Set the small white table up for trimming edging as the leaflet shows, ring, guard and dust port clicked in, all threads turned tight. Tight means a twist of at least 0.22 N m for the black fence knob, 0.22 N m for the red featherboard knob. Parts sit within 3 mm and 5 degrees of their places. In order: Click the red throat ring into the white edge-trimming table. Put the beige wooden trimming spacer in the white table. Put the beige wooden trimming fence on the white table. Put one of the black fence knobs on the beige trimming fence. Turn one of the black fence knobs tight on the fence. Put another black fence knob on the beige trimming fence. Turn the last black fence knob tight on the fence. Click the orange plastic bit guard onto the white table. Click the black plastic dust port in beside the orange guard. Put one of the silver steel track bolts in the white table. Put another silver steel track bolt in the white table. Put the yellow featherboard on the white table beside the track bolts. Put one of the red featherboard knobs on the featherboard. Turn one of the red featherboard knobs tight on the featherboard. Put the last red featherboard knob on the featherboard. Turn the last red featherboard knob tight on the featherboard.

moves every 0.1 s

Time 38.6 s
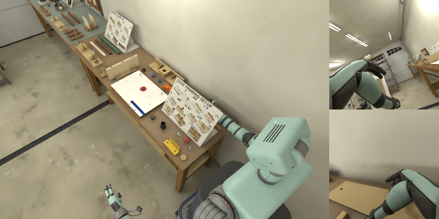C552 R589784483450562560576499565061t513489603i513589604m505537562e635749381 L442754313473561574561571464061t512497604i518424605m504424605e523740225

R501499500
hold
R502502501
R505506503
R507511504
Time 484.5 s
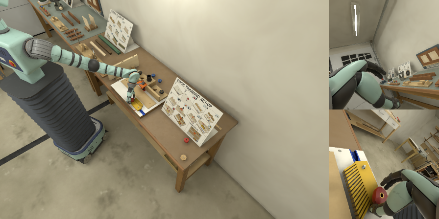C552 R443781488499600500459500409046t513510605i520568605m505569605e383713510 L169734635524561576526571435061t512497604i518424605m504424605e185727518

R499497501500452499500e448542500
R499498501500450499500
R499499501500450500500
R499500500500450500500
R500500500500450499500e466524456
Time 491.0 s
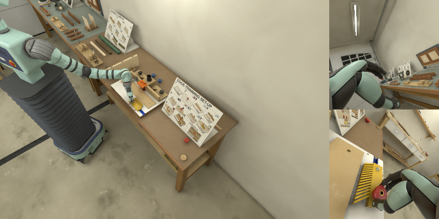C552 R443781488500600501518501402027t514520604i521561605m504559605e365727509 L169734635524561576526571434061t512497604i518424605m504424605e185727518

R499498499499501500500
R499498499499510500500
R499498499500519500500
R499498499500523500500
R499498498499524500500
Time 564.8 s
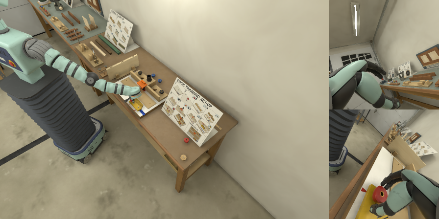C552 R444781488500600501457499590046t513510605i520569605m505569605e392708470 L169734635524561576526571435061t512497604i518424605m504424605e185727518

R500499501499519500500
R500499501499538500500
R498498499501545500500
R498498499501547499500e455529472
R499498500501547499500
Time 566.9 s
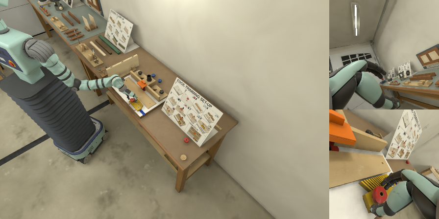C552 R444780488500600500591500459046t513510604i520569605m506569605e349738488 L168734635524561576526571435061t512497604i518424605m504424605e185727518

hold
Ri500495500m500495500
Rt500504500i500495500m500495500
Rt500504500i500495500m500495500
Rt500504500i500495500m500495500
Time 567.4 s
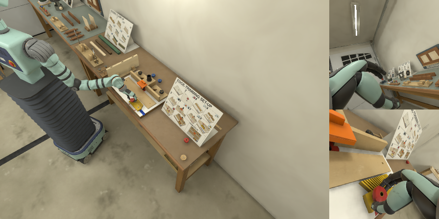C552 R444780488500600500591500459033t513516605i520562605m506562605e349738488 L168734635524561576526571435061t512497604i518424605m504424605e185727518

Rt499500500i500499500m500499500
Rt501513497i499494498m500494498
Rt502527491i498487496m499488495
Rt504536485i498482494m499482492
Rm499483493
Rt503534486i498481495m500482493
R500499500
hold
R500499500
R500499500500496500500
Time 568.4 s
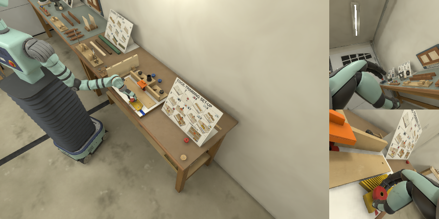C552 R444781488500600500591500458028t513519604i520559605m506560605e349738488 L168734635524561576526571435061t512497604i518424605m504424605e185727518

R499499501500489500500
R499499501500483500500
R499499502500481500500
R498499502501482500500
R498499502501482500500
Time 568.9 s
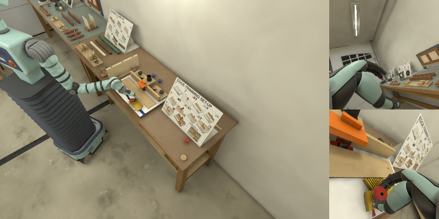C552 R444781488501600499599499485028t513520604i520560605m506560605e348738478 L169734635524561576526571435061t512497604i518424605m504424605e185727518

R498499503500481500500
R498499503500481500500e505494468
R498499503501481501500
R498499502501481501500
R498499502501486500500
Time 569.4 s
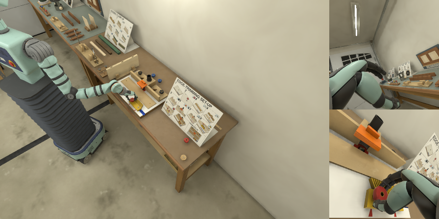C552 R444781489500600499599500517028t512520604i520559605m506560605e350735464 L169734635524561576526571435061t512497604i518424605m504424605e185727518

R498499502500493500500
hold
hold
R499499502500489501500t505534485m498481492
R499499502500479501500
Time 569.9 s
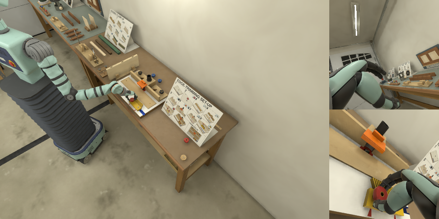C552 R443781489501600499594500533028t512519604i520559605m506560605e352734460 L169734635524561576526571435061t512497604i518424605m504424605e185727518

R499499501501475500500
R500499501501475500500
R500499501500475501500
R500499501500477501500
R500499501500485500500
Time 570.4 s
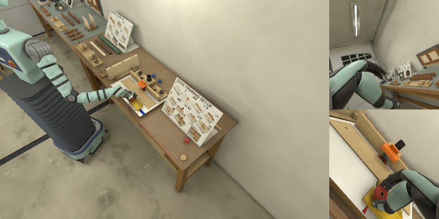C552 R443781489500600500570500572028t514520604i520560605m504560605e360726450 L168734634524561576526571435061t512497604i518424605m504424605e185727518

hold
hold
hold
R500499502500512500500
R500499502500523500500
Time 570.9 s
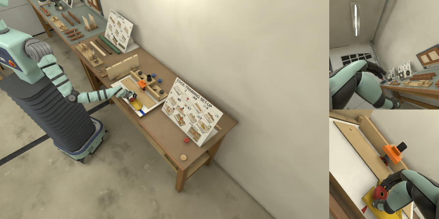C552 R443781489501600500568500573028t514519604i520560605m504560605e360726450 L168734635524561576526571435061t512497604i518424605m504424605e185727518

R499499501500527500500t502534486i498481494m500482493
R500499501500526500500
R500499501500517500500
hold
hold
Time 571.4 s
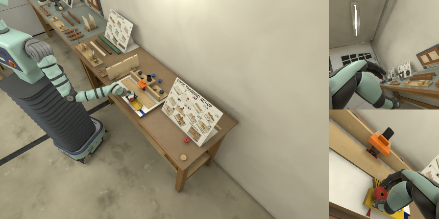C552 R443781489500600500591500542028t513519604i520559605m504560605e354731455 L168734635524561576526571435061t512497604i518424605m504424605e185727518

hold
R500499500500512500500
R500499500500524500500e487513527
R500499501499527500500
R500499501499528500500
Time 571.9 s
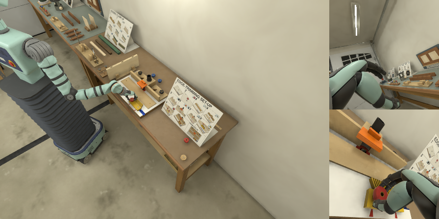C552 R443781489500600501598500520028t513519604i520559605m504560605e350735464 L168734635524561576526571435061t512497604i518424605m504424605e185727518

R499499501499528500500
R499499500499526500500e498505523
R500499500499516500500
R499499500499506500500
hold
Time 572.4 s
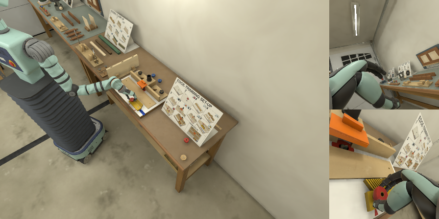C552 R443781489500600500598500480028t512520604i520559605m504560605e349738474 L169734635524561576526571435061t512497604i518424605m504424605e185727518

hold
R500499500500512500500
R500499500500523500500
R499499500500527500500
R499499500500528501500e506497531
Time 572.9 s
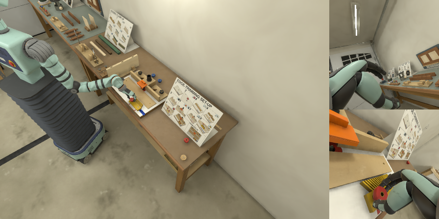C552 R443781489501600500589500454028t512520604i521559605m504560605e349738484 L168734635524561576526571435061t512497604i518424605m504424605e185727518

R500499500499528501500
R499499500499526500500
R499499500499516500500
hold
hold
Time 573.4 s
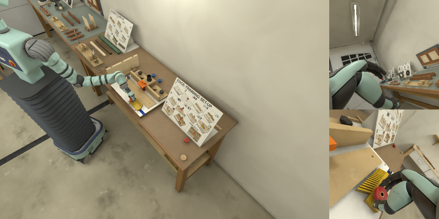C552 R443781489500600500568500427028t512519604i521559605m504560605e353736495 L169734635524561576526571434061t512497604i518424605m504424605e185727518

R499499500500512500500
R499499500500523500500
R499499500500526501500
R499499500500526501500
R498499500500527500500i497481493m501481492
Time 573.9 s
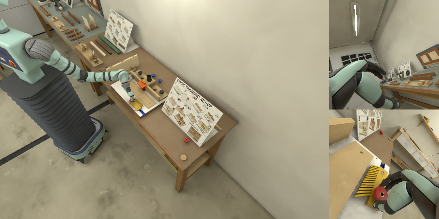C552 R444781489500600500542500409028t512519604i521559605m504560605e360731504 L169734635524561576526571434061t512497604i518424605m504424605e185727518

R498499500500525500500
R498499501500515501500
hold
R498499501500501500500
Rt507534486
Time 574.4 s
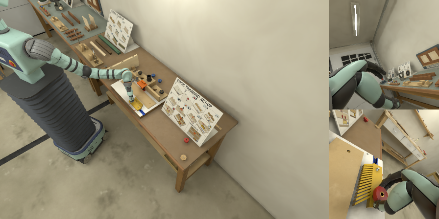C552 R444781489500600500515500401028t511519604i521559605m507561605e365727509 L169734635524561576526571435061t512497604i518424605m504424605e185727518

Rt505527491i497485496m498486495
Rt502509498i499495499m499495499
Rt500499500i500501500m500501500
Rt500499500i500501500
Rt500498500i500501500m500501500
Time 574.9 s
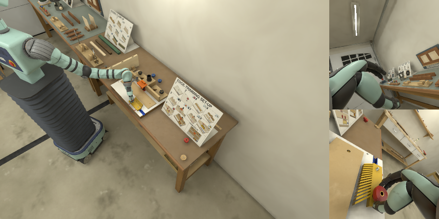C552 R443781489500600500515500401032t511518604i522562605m507563606e365727509 L169734635524561576526571435061t512497604i518424605m504424605e185727518

Rt500498500i499501500m500501500
Rt500493500i499504500m500504500
Rt501491500i499509499m499509499
Rt501494500i498509499
Ri499505500m499502500
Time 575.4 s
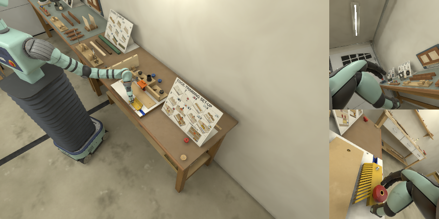C552 R443781490500600500515500401049t512510604i520571605m506572605e365727509 L168734635524561576526571434061t512497604i518424605m504424605e185727518

Rt501500500i499499500m499498500
hold
hold
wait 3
R500499498
hold
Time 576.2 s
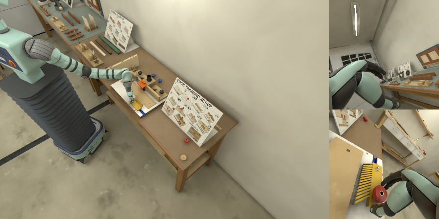C552 R443781489500600500515500401047t512510604i520569605m506569605e365727509 L168734635524561576526571434061t512497604i518424605m504424605e185727518

hold
hold
R501499500500480500500e484514485
R501499500500460500500
R499499499500453500500
R499499499500451500500e472518452
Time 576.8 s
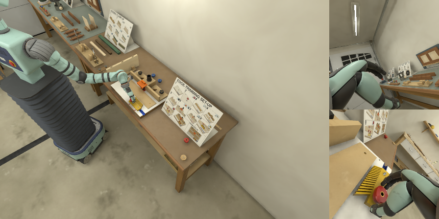C552 R443781489500600499558500419047t513510604i520569605m506569605e355734499 L169734635524561576526571434061t512497604i518424605m504424605e185727518

R499499500501451500500
R500499500501451500500
R501499500501451499500e497498429
R500499500501451500500e507488423
R499500499501451501500
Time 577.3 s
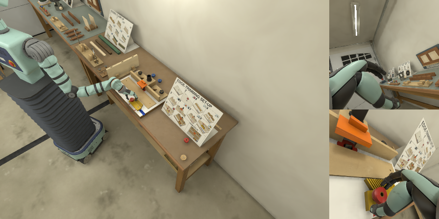C552 R443781489501600498600499497047t513510604i520569605m506569605e351736465 L168734635524561576526571435061t512497604i518424605m504424605e185727518

R500499499502455501500
R500499499502472501500
hold
R500498501501498500500
hold
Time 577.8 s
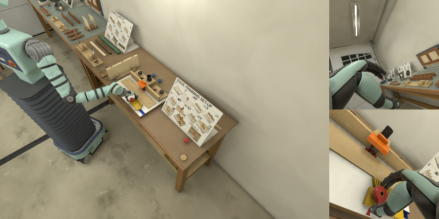C552 R443781489500600500592500539047t513510604i520569605m506569605e356728450 L169734634524561576526571435061t512497604i518424605m504424605e185727518

Rt500503500i500497500m500498500
Rt500505500i500495500m500495500
Rt500505500i500495500
Rt500504500i500496500m500495500
Rt500504500i500496500m500495500
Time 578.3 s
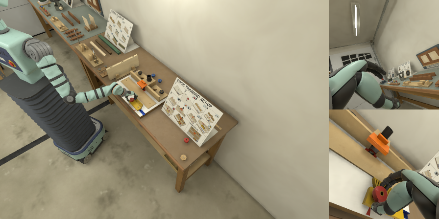C552 R443781489500600500592500540037t513515604i520564605m506564605e356728450 L168734635524561576526571435061t512497604i518424605m504424605e185727518

Ri500499500m500495500
Rt500504500i500501500m500501500
Rt500504500
Rt500505499i500498500m500497499
Rt501517496i499490499m499489497
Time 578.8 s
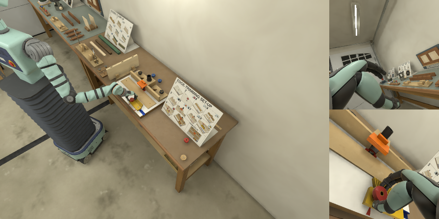C552 R443781489500600500592500540032t513519604i520564605m506563605e356728450 L168734635524561576526571435061t512497604i518424605m504424605e185727518

Rt502519495i499489499m499487497
Rt502522493i499488497m500487496
Rt502523492i499488497
Rt502525492i499487497m500486496
hold
Rt503528490i498485497m499485495
Rt502527490
R500499501500506500500t502525491i499487497m500487495
R500499501500517500500
